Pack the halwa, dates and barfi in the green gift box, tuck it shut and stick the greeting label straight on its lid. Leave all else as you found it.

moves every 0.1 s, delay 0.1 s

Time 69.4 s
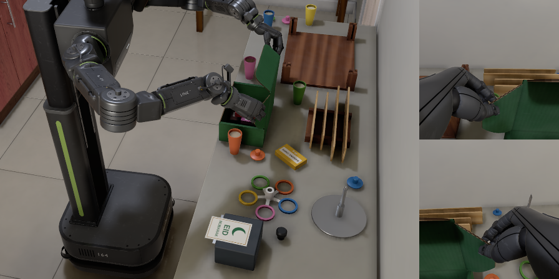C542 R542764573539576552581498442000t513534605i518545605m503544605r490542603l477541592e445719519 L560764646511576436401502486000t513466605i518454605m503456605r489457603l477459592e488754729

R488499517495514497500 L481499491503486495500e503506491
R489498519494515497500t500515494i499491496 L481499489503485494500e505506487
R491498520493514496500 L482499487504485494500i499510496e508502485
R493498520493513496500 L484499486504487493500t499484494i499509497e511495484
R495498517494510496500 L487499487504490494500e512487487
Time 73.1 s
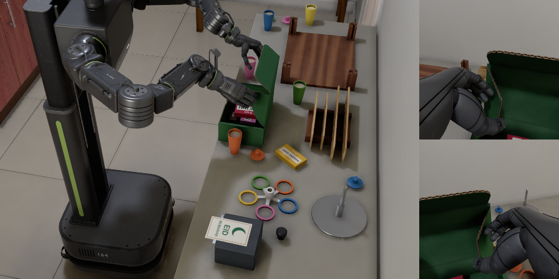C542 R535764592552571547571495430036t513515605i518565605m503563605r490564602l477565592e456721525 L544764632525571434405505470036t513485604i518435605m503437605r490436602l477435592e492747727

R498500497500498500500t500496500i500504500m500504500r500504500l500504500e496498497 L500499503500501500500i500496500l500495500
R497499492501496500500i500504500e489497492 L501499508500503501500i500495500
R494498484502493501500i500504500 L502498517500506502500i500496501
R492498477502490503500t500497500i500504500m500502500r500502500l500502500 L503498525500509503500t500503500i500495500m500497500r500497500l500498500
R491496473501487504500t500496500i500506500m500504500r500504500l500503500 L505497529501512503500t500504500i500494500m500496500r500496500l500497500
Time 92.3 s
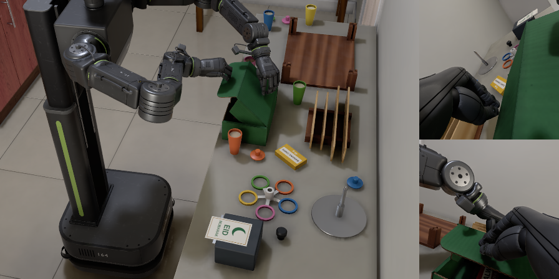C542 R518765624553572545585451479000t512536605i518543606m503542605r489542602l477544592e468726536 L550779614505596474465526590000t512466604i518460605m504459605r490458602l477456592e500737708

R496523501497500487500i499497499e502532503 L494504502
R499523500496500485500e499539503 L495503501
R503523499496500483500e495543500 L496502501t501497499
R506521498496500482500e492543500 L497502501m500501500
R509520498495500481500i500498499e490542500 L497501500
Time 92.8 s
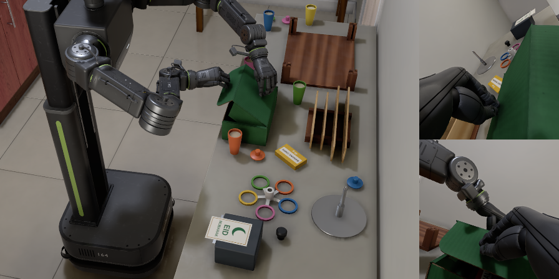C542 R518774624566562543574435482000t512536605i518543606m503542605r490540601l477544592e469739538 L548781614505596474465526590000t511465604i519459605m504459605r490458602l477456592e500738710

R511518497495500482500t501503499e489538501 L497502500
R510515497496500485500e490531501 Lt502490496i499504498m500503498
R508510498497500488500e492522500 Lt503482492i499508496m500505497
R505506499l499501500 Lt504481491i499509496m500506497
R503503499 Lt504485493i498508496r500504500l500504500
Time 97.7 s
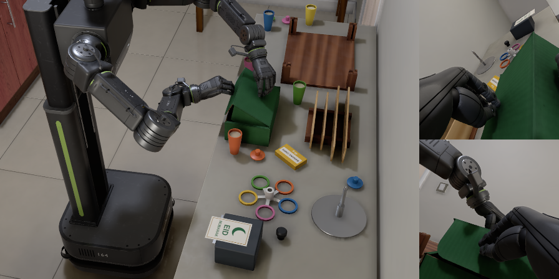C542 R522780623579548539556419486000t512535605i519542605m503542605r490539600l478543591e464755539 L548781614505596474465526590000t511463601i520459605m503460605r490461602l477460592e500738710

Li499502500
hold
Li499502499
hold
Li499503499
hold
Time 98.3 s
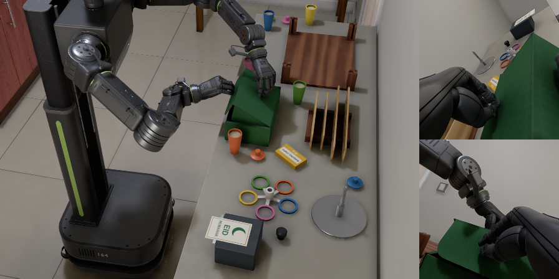C542 R522780623579548539556419486000t512535605i519542605m503542605r490539600l478543591e464755539 L548781614505596474465526590000t511463601i519459605m503460605r490461602l477460592e500738710

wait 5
Ri499499500
hold
Rt501504499
Rt501505499i500498499
Ri500497499
hold
hold
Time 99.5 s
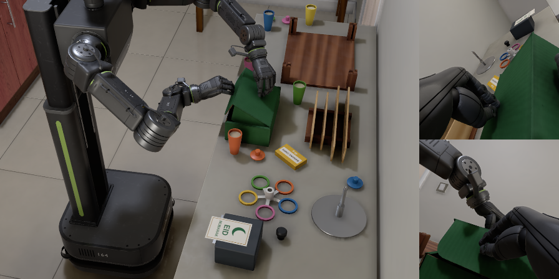C542 R522780623579548539556419486000t512536605i518543606m503542605r490539600l478543591e464755539 L548781614505596474465526590000t511464601i519460605m503460605r490461602l477460592e500738710

Rt501503499i499498499
Li499503499
hold
Rt501504498i500497499
hold
Rt501505499
Rt501505499i499496499
R500497500501500503500e498500497
R499495500501500506500t501503499i500497499e495501495 L500500500
R499492500503500511500t501502499i500498499e493501493 L501500500
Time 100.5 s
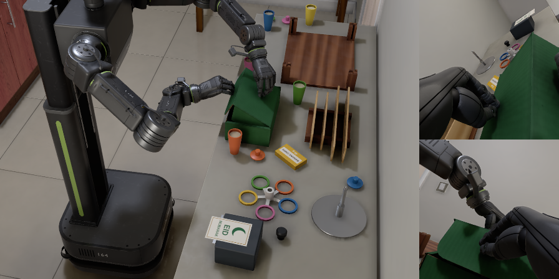C542 R522780623578549540558420485000t512536605i518543606m503542605r490539600l478543591e464755539 L548781614505596474465526590000t511464601i519460605m503460605r490461602l477460592e500738710

R498489501504499514500e492501492 L504500499500501500500
R497486501504499516500t501503499e493499492 L509500497501502500500
R497485501504499516500 L515501495502503499500
R498485501504499514500 L522504493502504499500i499501500m500498500r500496500l500496500
R498486501503500511500 L527507491503505499500
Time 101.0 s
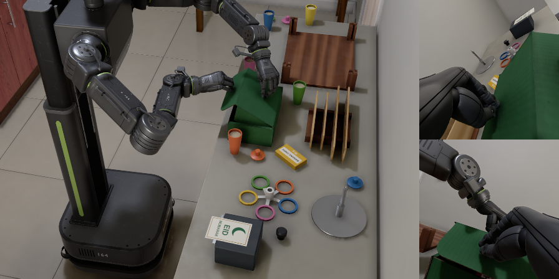C542 R521776624567561542572433482000t511535605i518541605m503542605r489541601l477544592e462755536 L551781613504597475467525591000t511464601i519460605m503460605r490461602l477460592e501739707

R498489501502500509500 L528511490503505499500r500497500
R498491500501500506500 L527514490503506499500t499500500
R498493500501500505500t501504499 L523516492502505499500
L517519494502504499500m500501500
L510520496
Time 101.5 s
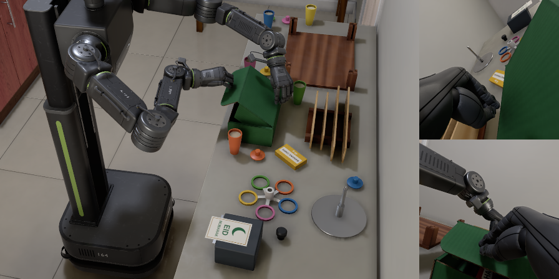C542 R520773624560567544579442481000t511535605i518541605m503542605r489542602l477544592e462751535 L562787610503598478474522594000t509464601i518461605m503458605r490458602l477456592e502743693

R499498501 L504520498
Rt501503499 L500516500500500499500m501501499
L498512501i500502499m501503499r500504500l500504500
R500502500500500498500 Li500501500m501501499r500500499l500500499
R502504500499500494500 Lt501498500r500499500
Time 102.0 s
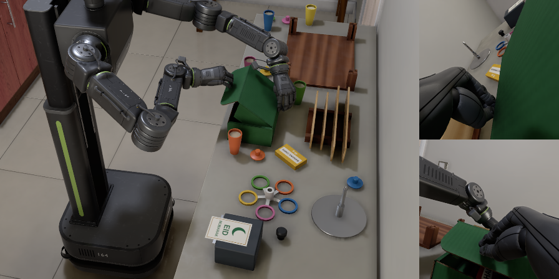C542 R520772624559567544580443481000t511535605i518541605m503542605r489541601l477544592e463751535 L564793609503598479476521595000t509464601i518461604m503459606r489459602l477458592e501747686

R505509499498500489500 L497501501t502491498i499503499m500503498
R507511499496500486500e498512503 Lt503490498i499505498
R509513498496500484500 Lt503490497m500504498
R509512498496500484500 Lt504489496i499506497m501505497
R508512498496499485500 Lt504489496
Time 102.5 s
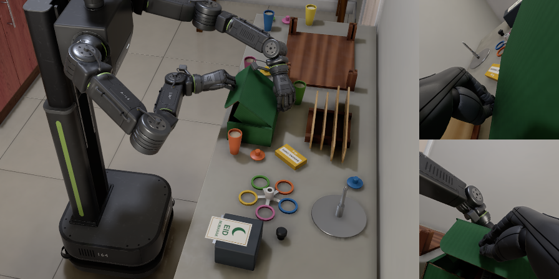C542 R523775623569559542569430483000t511534605i518541605m503542605r490540601l477544592e462755535 L564794609503598479476521595000t509461601i518461604m502457606r489458602l477456591e501747686

R507510498497499487500 Lt504488496i499507497m501506497
R506508499497499490500 Lt504487495
R505506499498500493500 Lt505486494i498508496m501507496
Ri501501500 Li497510495m501509496r500504500l500504501
R501502500500500498500 Lt505486493i498510495
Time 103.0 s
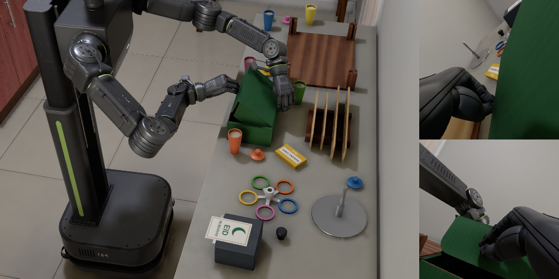C542 R526779622577549540558420486000t511534605i518541605m503542605r490540601l478543591e461759537 L564794609503598479476521595000t510459602i517461604m503456606r489458602l477456591e501748686

Rt500503499 Lt505485493i498510495
Lt503493497i497503499m501505497r500498500l500499499
Lt502496498i497502499l500497499
L498499501t502496499r500497500
Lt503487494i497511495m501508497r500502500l500502500
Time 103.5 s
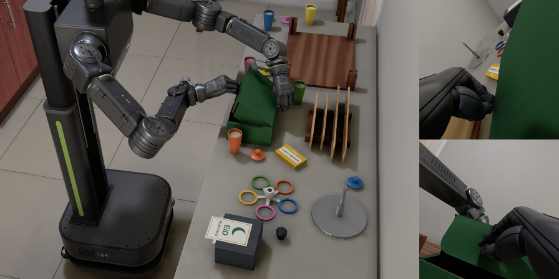C542 R526779622578548540557419486000t511535605i519541605m503542605r490540601l477543592e460760537 L564794609504598479476521595000t511457601i518461604m503458605r489459602l477458591e501748686

Lr500503500
Ri500501500 Lt504488494
Lt502496498i498505498m502505498l500501500
Lt501504502i499501500m502503499
Rt501503499 Lt500504501
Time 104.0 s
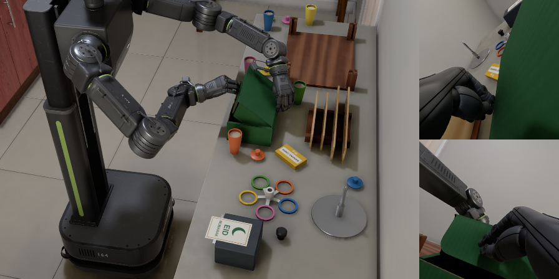C542 R526779622578548540557419486000t511535605i519541605m503542605r490540601l477543592e460760537 L564794609504598479476521595000t512457601i519462604m503459606r489462602l477460592e501748686

Li500502499m500503498
Ri500501500 Lt499503500i500502499
Rt501504499 Lt499501500
Lt501493497i499506497m501505497
Lt502486493i498510495m501507496
Rt501503499 Lt501492497i498503499m501502498r500496500l500496500
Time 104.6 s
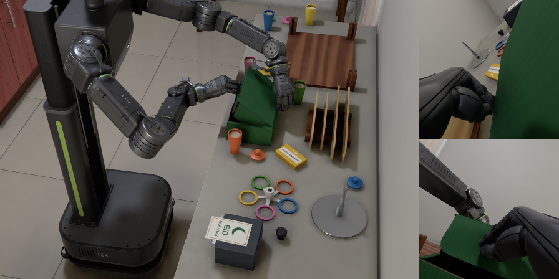C542 R526779622578548540557419486000t511535605i518541605m503542605r490540601l477543592e460760537 L564794609504598479476521595000t512458601i520463604m503460606r489462602l477460592e501748686

Lt502494498i499501499
Lt504490496i501506497m502504497
Lt501497499i499504499m501503498
Lt500502501i499500500m500502499
R500499501t501504499 Lt499507503i499497501m500500499
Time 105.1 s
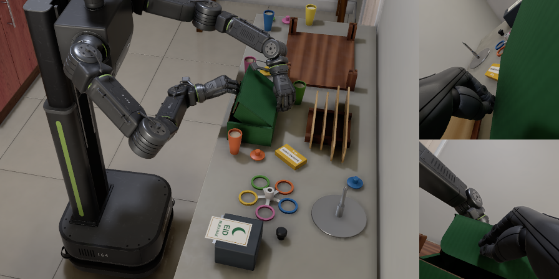C542 R526779622578548540557419486000t511534604i518541605m503542605r490540601l477544592e460760537 L564794609504598479475521595000t512456601i520462604m503459606r489458602l477456592e501748686

hold
Li501498500
Lt499507502i501498501m501501500
Lt499505501i501502500m501504500r500504500l500504500
Rt500503499
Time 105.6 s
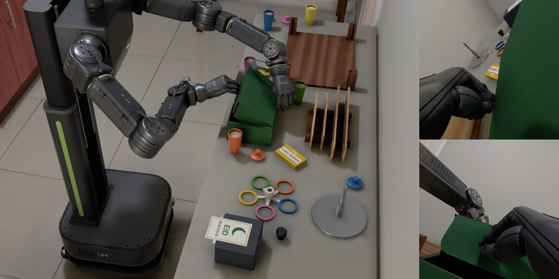C542 R526779622578548540557419486000t511535605i518541605m503542605r490540601l477543592e460760537 L564794609504598479476521595000t512456601i519460604m503458606r489458602l477456592e501748686

Lt498504501i501502500m500504499
hold
hold
Lt497506501i501496501m500499499r500497500l500499500
Lr500496500l500496500
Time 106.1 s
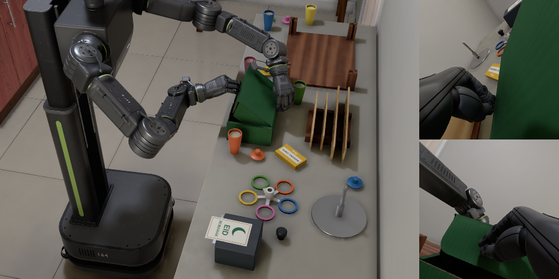C542 R526779622578548540557419486000t511535604i518541605m503542605r490540601l477543592e460760537 L564794609504598479476521595000t512458602i521462604m503460606r489462602l477460592e501748686

Lt497505500
R500500500 Lt497503501
R500501500 Lt497503501i502497501
R499503500500499499500
R498507501 Lm501500500
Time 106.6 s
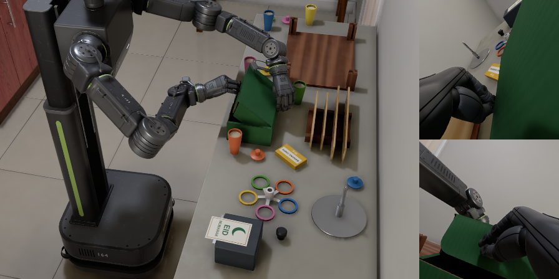C542 R526779622578548540557419486000t511535604i518541605m503542605r490540601l477544592e460760537 L564794609504598479476521595000t511458601i520461604m502459605r489458602l477456592e501748686

R497510501500498499500e500502501 Li502497501
R497512501t501504499 Lt496504501
R497513501
R497514501
R497514501t501503499
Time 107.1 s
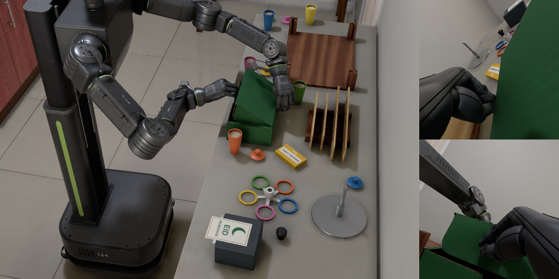C542 R525783623578547541556418487000t511535604i519541605m503542605r490540601l477544592e460761537 L564794609504598479476521595000t512458601i521461604m503459605r489458602l477456592e501748686

R497511501500500500500
R498508501 Lt495504500i502497501
R498505501
Rt501504499 Li502499500m500503499r500503500l500501500
Lm500503500r500504500l500504500
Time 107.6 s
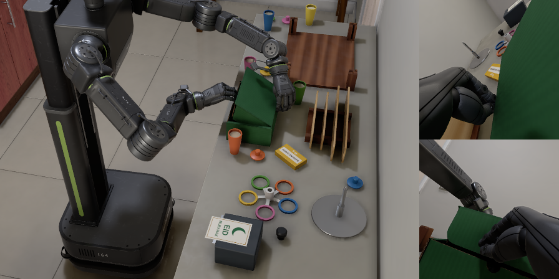C542 R524787623578547541556418487000t511535604i519541605m503542605r490540601l477544592e459763538 L564794609504598479476521595000t512459600i522461605m503459605r489458602l477456592e501748686

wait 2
Rt501503499 Ll500501500
Lm500501499
hold
Li502495501m500498499r500496500l500498500
Rt501504499 Ll500496500
Li502498501m500502500r500500499l500498500
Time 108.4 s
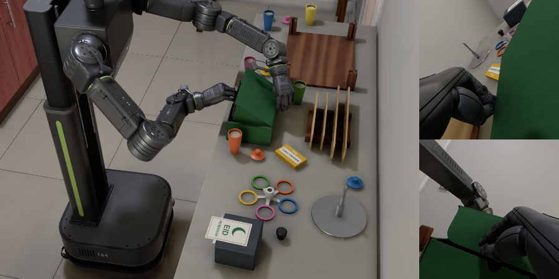C542 R524787623578547541556418487000t512535604i519542605m503542605r490540601l477544592e459764538 L564794609504598479476521595000t512460600i521462604m503460605r489461602l477460592e501748686

Li503498501m500502500r500501500l500501500
Rt501503499 Lt495503501m501502500r500503500l500503500
Li502499500
Lm501502499
hold
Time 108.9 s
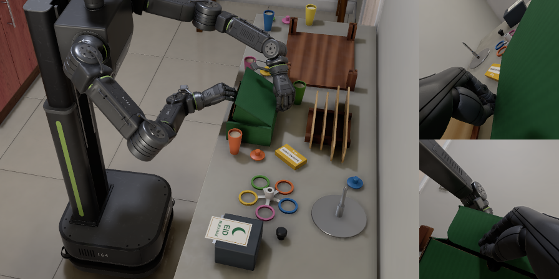C542 R524787623578547541556418487000t512535604i519542605m503542605r490540601l477544592e459764538 L564794609504598479476521595000t512460600i522461604m503460606r489461602l477460592e501748686

Rt501504499
Ri499499500
hold
hold
Rt501504499i500498499
Rt501505499i500497499
hold
hold
Rt501503499i499498499
hold
hold
Ri500497499
Rt501504498
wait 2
Rt501505499 Lm500501500
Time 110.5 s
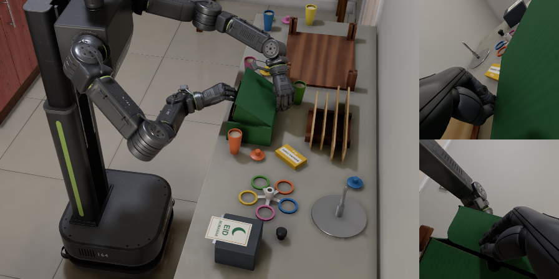C542 R524787623578547541556418487000t512536604i519543606m503542605r490540601l477544592e459764538 L564794609504598479476521595000t512460600i521462604m503461605r489462602l477460592e501748686

Ri499497499 L497496501
L496492501e501493503
Rt501504499 L496487501i503498501m500501499
Rt501503499 L495484501499499500500i503495502m500499499r500496500l500496500
Ri500497499 L492484502499498500500
L487485504499497500500
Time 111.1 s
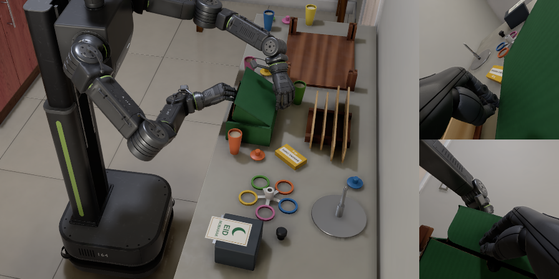C542 R524787623578547541556418487000t512536604i518543606m503542605r490540601l477544592e459763538 L564791609504598479475521594000t512460600i522460605m503460605r489461602l477459592e501745688

L480485506498496501500t494503500i499500500r500499500l499501500
L474485508498496501500l499500500
L470485509497495501500i497502499
L469486510497495501500i497502499l500499500
Rt501504499 L470489509497495502500e497486530
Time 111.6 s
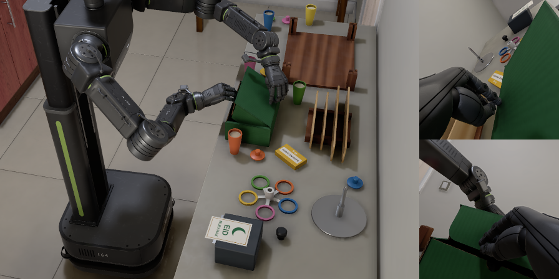C542 R524787623578547541556418487000t512536604i519543606m503542605r490541601l477543592e459763538 L557785611505597477470523592000t512460600i522457606m503460605r489458602l477457592e501742700

L473492508498496502500
L478497506498496501500i499506498m500502500r500504500l500504500
L483501505
Rt501503499 L487505503
L492506502500500501500
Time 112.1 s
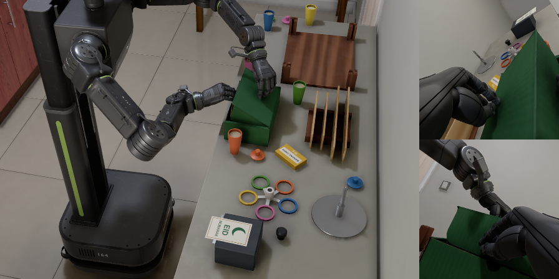C542 R524787623578547541556418487000t512537605i519543606m503542605r490538600l478542591e459764538 L548782614506596474464527589000t512461600i521457606m503461605r489461602l476459592e500737710

Li498506498
Li498503499m501499499r500496500l500496500
Rt501504499 L497504500
Li498503499
Li498504499
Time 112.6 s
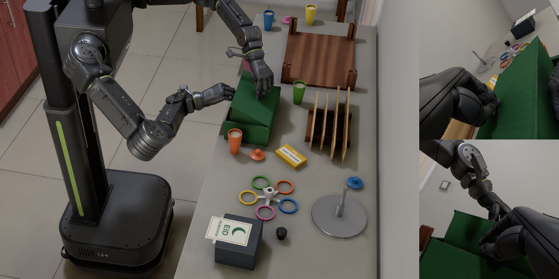C542 R524787623578547541556418487000t512536605i519543606m503542605r490537600l478542591e459764538 L546782614505596473463527589000t512461600i520457606m503460605r489459602l477458592e500737711

Rt501503499
hold
Lt495502500
hold
Rt501504499
hold
Lm500499501
Rt501503499
Lt495502500
hold
hold
Rt501504499
Ri499497499
hold
Rt501503499
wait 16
R498498500 L499505500
R494496500i500498499e495503498 L498507501501501500500
R488494500e490507495 L497510501501502500500
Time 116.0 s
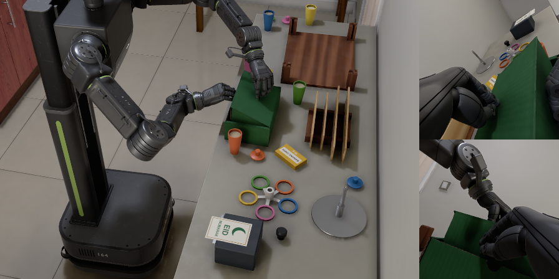C542 R524787623578547541556418487000t512536605i518543606m503542605r490538600l478542591e459764538 L546782614505596473463527589000t512462600i519457606m504460605r489458602l477456592e500737711

R482491498 L496513501
R479486491t501504498i500497499 L495516501500502500500
R477482482 L496516501500502500500
R480478472i499497499 L496514501i500502499
R483476464t501504499i499497499 L497512501
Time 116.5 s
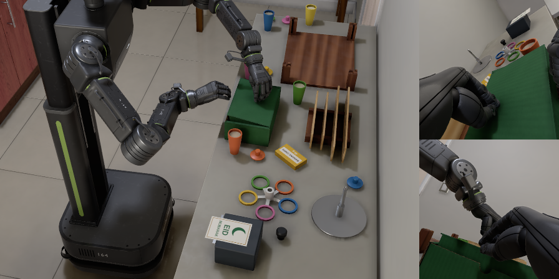C542 R518783621578548541557419487000t512537604i519543606m503542605r489542602l477544592e454764534 L544787615504596473465527590000t512462600i519459605m504460605r489458602l477456592e499740712

R489476461e472473468 L497510501m499499500
R494478461e472472471
R498483468e477476477 L499506501
R500488475
R503493481t501499500i500501500m500503500r500504501l499504501 L500502501
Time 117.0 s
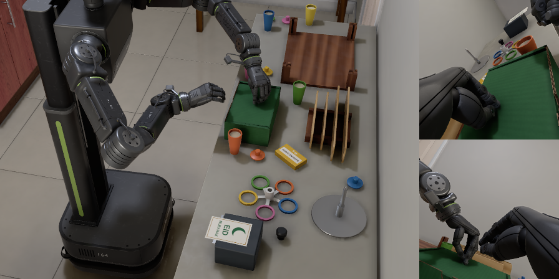C542 R513775606578547541556418487000t512536604i518543606m503542605r489542602l477544592e443755522 L544789615505596473466527590000t510463600i519461605m503459604r489458602l477456592e499741712

R508496482499499501500t500490500i501509500m500510500r500511501l499509501 L500498502
R515498475498497503500t500485500i501515501m500515501r500515500l500514500 L503491507t497501500
R521499466497496506500t500486500i500513500m500512500 L506484513m500500501
R528498455496495508500l501507499 L511477523
R532498446495494509500t501497500i499502499 L516474533
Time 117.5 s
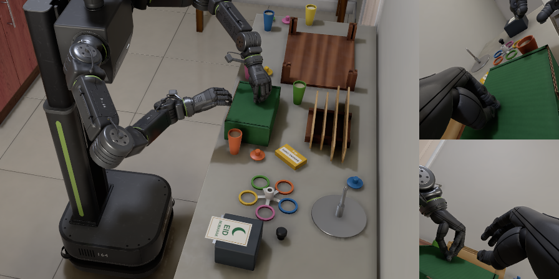C542 R518773596575550542559420490019t512524604i519556606m503555606r489556602l476556592e437749517 L545788616504596474466526590000t509464600i519462604m502458605r489458602l477456592e499741713

R536497440495494509500l500502500e483476490 L519477539e494494519
R538497438495494509500i499500500l500501500 L520481540
R538498438495494510500 L517486533
R537497442494493510500e498508501 L512491524
R531498449495495509500e496529504 L506494515
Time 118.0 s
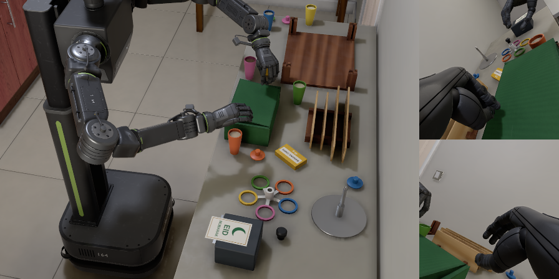C542 R532773574565561545568427501024t513521604i518558605m503557605r489558602l477560592e430741513 L552780630504596473466526590000t508464600i519462604m502458606r489458602l477456592e496739720

R525500456495497508500e498544510 Li500499500
R519502461497498506500e502545513
R518501463497499506500e507535513 Lt498499500
R519500462497498505500e515524513 Li500499500m501502499
R522499461497497506500
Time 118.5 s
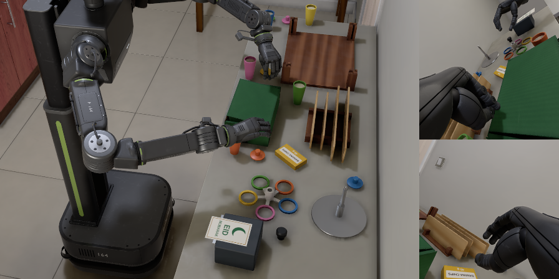C542 R543773557554571545576435510024t513521604i517558606m503558605r489558602l477560592e430754516 L554778633504596473466526590000t508464600i518463604m502458606r489458602l477456592e496739722

R521498465497497505500
R517498472498497504500 Li500498501
R510498483498498502500 Lm500502499
hold
L499499501
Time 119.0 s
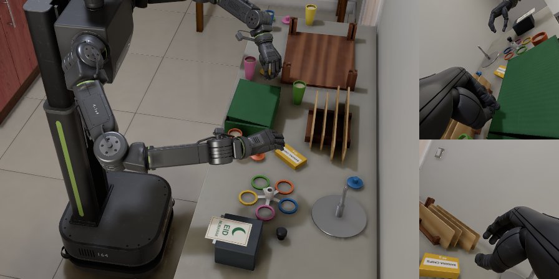C542 R551773544548576545579441515024t513521604i517558606m503558605r489558602l477560592e438757520 L554778633504596473466526590000t508464600i518462604m503458606r489458602l477456592e496739722

hold
hold
hold
hold
L492501497
L484502492
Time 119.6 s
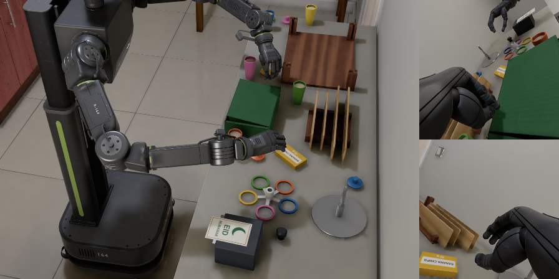C542 R551773543547576544579441516024t513521604i517558606m503558605r489558602l477560592e438757520 L554778633504596473466526590000t508463600i518461604m503458606r489458602l477456592e496739722

L471504484t499500500
L460505477501500499500
L453506473
R499499500 L450508472e502489498
L455512475
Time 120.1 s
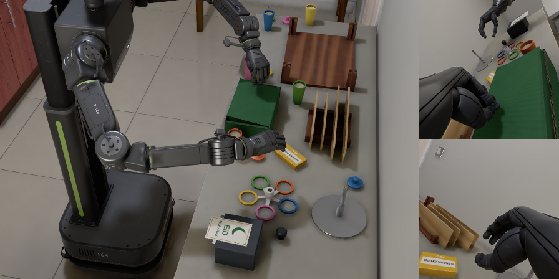C542 R551773543547576544579441516024t513521604i517558606m503558605r489558602l477560592e438757520 L541780626505597474466526590000t508464600i518461604m503458606r489458602l477456592e495737723

L463515479
L474518486
L483519492
L490519497
L494517499
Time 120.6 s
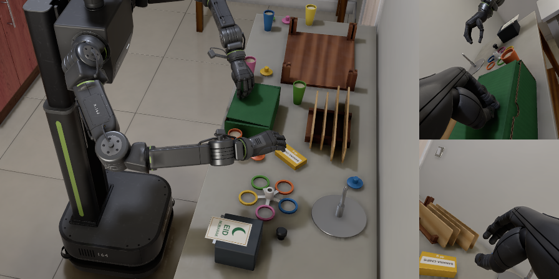C542 R551773543547576544579441516024t513521604i517558606m503558605r489558602l477560592e439757520 L530787619505597474466526590000t508464600i518461604m503458606r489458602l477456592e496737721

L497513500m500501499
L498509500
hold
hold
hold
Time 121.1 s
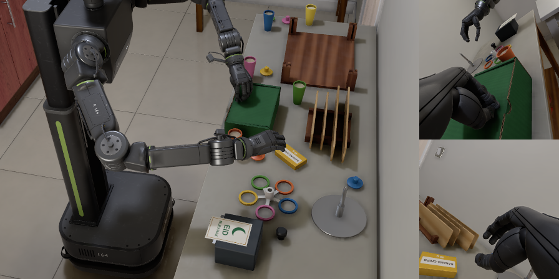C542 R551773543547576544579441516024t513521604i517558606m503558605r489558602l477560592e439757520 L529790618506596474466526590000t508463600i518461604m502457604r489458602l477456592e496739720

L499504501
L499501501
L500496502
L502491504500499501500
L508483508
L515478513
L527478520
